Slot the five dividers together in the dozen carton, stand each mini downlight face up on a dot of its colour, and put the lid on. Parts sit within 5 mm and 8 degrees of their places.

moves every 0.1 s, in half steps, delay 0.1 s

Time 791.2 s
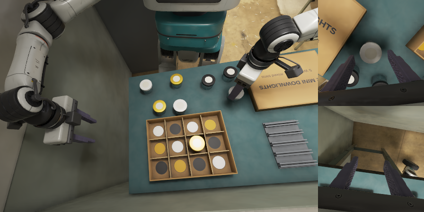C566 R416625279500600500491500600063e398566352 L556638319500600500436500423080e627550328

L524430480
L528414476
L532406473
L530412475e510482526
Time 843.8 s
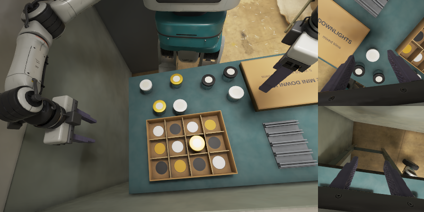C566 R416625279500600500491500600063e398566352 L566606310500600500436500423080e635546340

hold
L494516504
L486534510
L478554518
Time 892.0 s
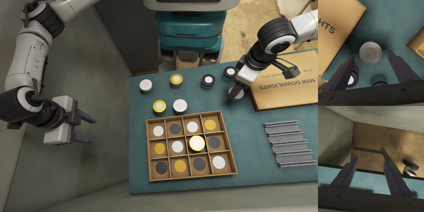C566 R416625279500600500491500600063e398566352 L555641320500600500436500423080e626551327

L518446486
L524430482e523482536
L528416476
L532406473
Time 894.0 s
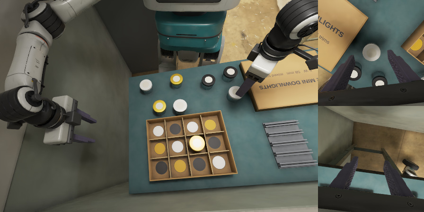C566 R416625279500600500491500600063e398566351 L557630318501600500436500423080e630548333

L486554508
L494538506
L498520502e500516494
L500506500e504512500
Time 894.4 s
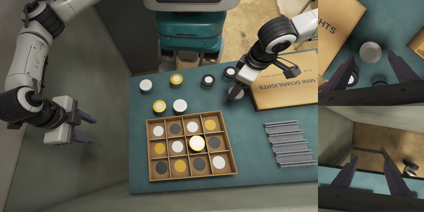C566 R416625279500600500491500600063e398566351 L555641320500600500436500423080e626550327

hold
hold
L504484496
L512466492
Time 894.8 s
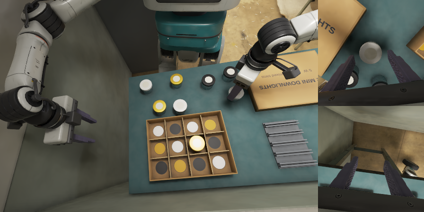C566 R416625279500600500491500600063e398566351 L555641320500600500436500423080e626551327

L518446486
L524430480
L530414475
L532406473
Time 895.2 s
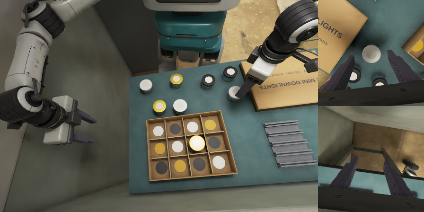C566 R416625279500600500491500600063e398566352 L559627316500600500436500423080e631550333

L530412475e512480528
L526426480
L518446486
L512464490
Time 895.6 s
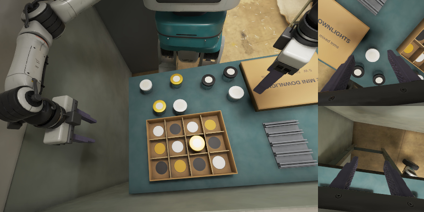C566 R416625279500600500491500600063e398566352 L565609311499600500436499423080e635547340

L506482494
hold
hold
hold
L494516506
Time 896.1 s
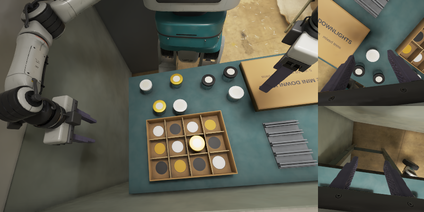C566 R416625279500600500491500600063e398566352 L566606310500600500436500423080e635546340

L486532512
L478552518
L470570525
L466586529500500500500
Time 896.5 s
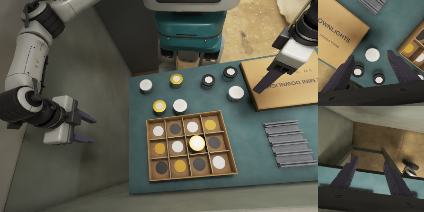C566 R416625279500600500491500600063e398566351 L564612313500600500436500423080e634547338

L466592529e471506462
L470586525e473504464
L478574518
L488556510
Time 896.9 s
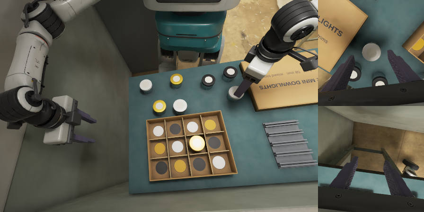C566 R416625279500600500491500600063e398566351 L557632318501600500436501423080e629548331

L494538504
L498520500
L500506500
hold
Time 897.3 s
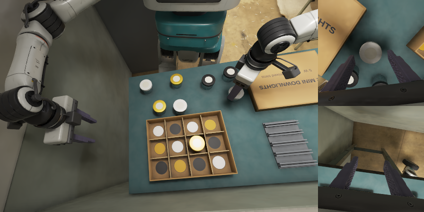C566 R416625279500600500491500600063e398566351 L555641320500600500436500423080e626551327

hold
L506484496
L512466492
L518446486
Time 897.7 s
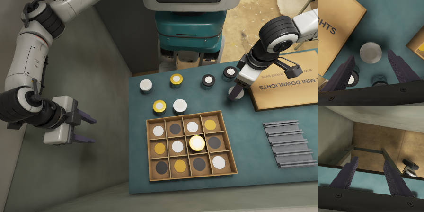C566 R416625279500600500491500600063e398566352 L556638319500600500436500423080e627551328

L522430480
L528414476e523480538
L532406473
L530412475
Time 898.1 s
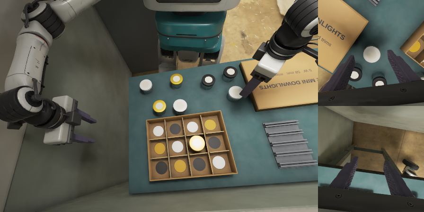C566 R416625279500600500491500600063e398566352 L561622315500600500436500423080e632548335

L526426480
L520446484
L512464490
L506482496
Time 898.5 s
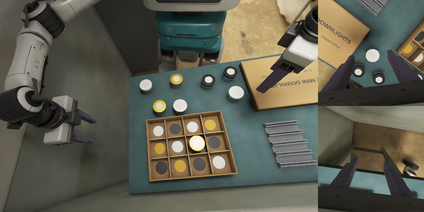C566 R416625279500600500491500600063e398566352 L566607311500600500436500423080e635547340

hold
hold
L494516504
L486534510
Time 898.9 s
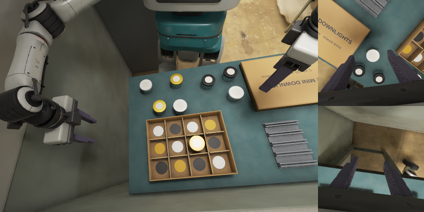C566 R416625279500600500491500600063e398566352 L566606310500600500436500423080e635546340

L478554518
L470570525e486500480
L466584529e480500472
L466590529
